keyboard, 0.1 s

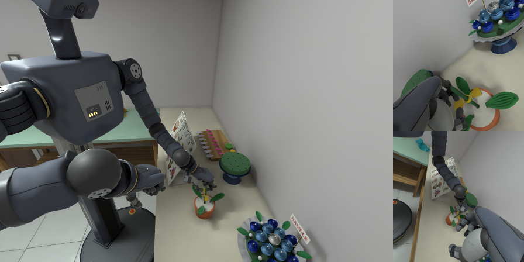R -119 398 296, 0 100 1, 38 -1 92, 17, tips 15 24 124, 16 69 125, 6 43 74, -10 40 66, -21 39 60. L 70 677 546, 3 100 -3, -99 2 -10, 6, tips 18 -31 106, 18 -61 108, 7 -45 65, -10 -42 57, -22 -41 52. Base. Camera 802, 2 53 85, 100 -5 0

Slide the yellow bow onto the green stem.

L> thumb 1 2 1 index 0 -2 0
